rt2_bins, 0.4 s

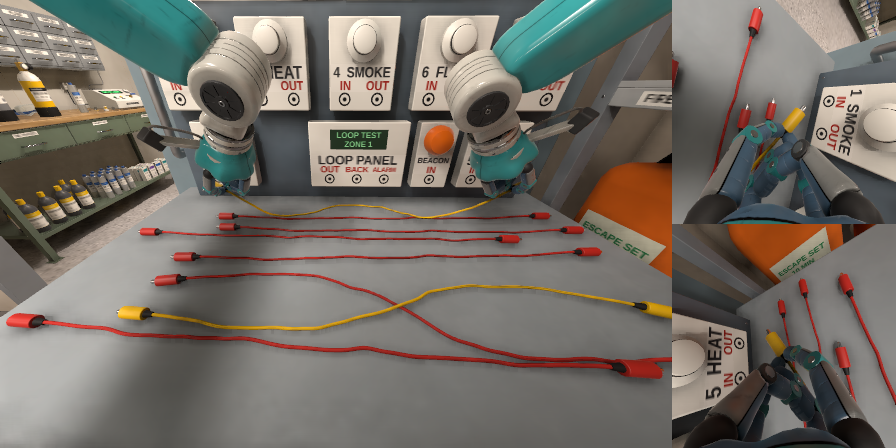R 544 -315 90, 30 -67 -68, -26 63 -73, 0, tips 0 24 79, 9 0 125, 0 -5 96, -7 0 124. L 553 204 86, 48 45 -75, 22 77 60, 0, tips 0 -24 79, 9 0 124, 0 5 96, -7 0 125. Base. Head 0 32. Camera 167 0 245, 85 0 -53, 0 -100 0

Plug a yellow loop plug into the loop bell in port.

0 98 124 159 99 170 196 255 128 128 128 128 128 128 128 128 128 128 128 128 99 48 149 126 122 49 255 128 128 128 128 128 128 128 128 128 128 128 128 128 128 128 128 128
